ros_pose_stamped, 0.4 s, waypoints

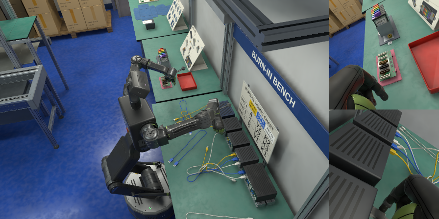R 550 -163 78, 10 -5 -99, -29 -96 2, 3, tips 16 34 124, 16 60 125, 7 45 63, -10 43 56, -22 42 50. L 430 402 171, 17 1 -99, 0 -100 -1, 11, tips 15 -28 125, 15 -66 125, 6 -43 74, -10 -40 66, -21 -39 60. Base. Camera -151 -1141 1498, 21 68 -70, 93 -37 -8
right_pose: {position: {x: 0.5501, y: -0.1625, z: 0.0776}, orientation: {x: 0.988, y: -0.146, z: 0.052, w: 0.018}}
right_gripper: {position: 0.0031}
right_thumb: {thumb_x: 0.0158, thumb_y: 0.0343, thumb_z: 0.1239}
right_index: {index_x: 0.0156, index_y: 0.0601, index_z: 0.1252}
right_middle: {middle_x: 0.0069, middle_y: 0.0447, middle_z: 0.0630}
right_ring: {ring_x: -0.0097, ring_y: 0.0431, ring_z: 0.0562}
right_little: {little_x: -0.0218, little_y: 0.0417, little_z: 0.0505}
left_pose: {position: {x: 0.4301, y: 0.4023, z: 0.1712}, orientation: {x: -0.996, y: -0.002, z: -0.084, w: 0.005}}
left_gripper: {position: 0.0113}
left_thumb: {thumb_x: 0.0149, thumb_y: -0.0283, thumb_z: 0.1247}
left_index: {index_x: 0.0155, index_y: -0.0659, index_z: 0.1252}
left_middle: {middle_x: 0.0063, middle_y: -0.0431, middle_z: 0.0738}
left_ring: {ring_x: -0.0097, ring_y: -0.0404, ring_z: 0.0660}
left_little: {little_x: -0.0210, little_y: -0.0394, little_z: 0.0595}
base: {forward: 0.0000, left: 0.0000, turn_left: 0.000}

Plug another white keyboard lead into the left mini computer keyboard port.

right_pose: {position: {x: 0.5378, y: -0.1602, z: 0.0781}, orientation: {x: 0.988, y: -0.146, z: 0.054, w: 0.017}}
right_gripper: {position: 0.0000}
right_thumb: {thumb_x: 0.0185, thumb_y: 0.0473, thumb_z: 0.1199}
right_index: {index_x: 0.0176, index_y: 0.0468, index_z: 0.1206}
right_middle: {middle_x: 0.0068, middle_y: 0.0447, middle_z: 0.0630}
right_ring: {ring_x: -0.0099, ring_y: 0.0425, ring_z: 0.0560}
right_little: {little_x: -0.0210, little_y: 0.0410, little_z: 0.0511}
left_gripper: {position: 0.0112}
left_thumb: {thumb_x: 0.0151, thumb_y: -0.0276, thumb_z: 0.1237}
left_index: {index_x: 0.0154, index_y: -0.0656, index_z: 0.1251}
left_middle: {middle_x: 0.0062, middle_y: -0.0432, middle_z: 0.0736}
left_ring: {ring_x: -0.0097, ring_y: -0.0405, ring_z: 0.0652}
left_little: {little_x: -0.0212, little_y: -0.0394, little_z: 0.0593}
base: {forward: -0.0001, left: -0.0004, turn_left: 0.000}
